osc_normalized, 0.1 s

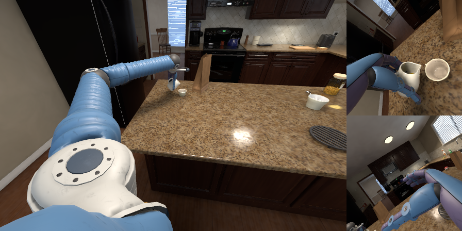R 670 13 429, 4 100 -6, 97 -2 24, 116, tips 15 -27 139, 23 111 142, 6 111 142, -11 112 137. L 654 931 93, -3 5 -100, -50 -86 -3, 72, tips 14 2 143, 22 -82 142, 5 -86 143, -11 -82 138. Head 54 34. Camera 55 77 549, 47 67 -58, 81 -58 -2

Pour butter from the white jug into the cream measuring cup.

[0.000, 0.000, 0.000, 0.000, 0.000, 0.000, -1.00, 0.000, 0.000, 0.000, 0.000, 0.000, 0.000, 0.000, 0.000, 0.000, 0.000, 0.000, 0.000, 0.003, -0.004, -0.007, 0.052, 0.088, 0.000, 0.03, 0.000, 0.000, 0.000, 0.000, 0.000, 0.000, 0.000, 0.000, 0.000, 0.000, 0.000, 0.000, 0.000, 0.000]
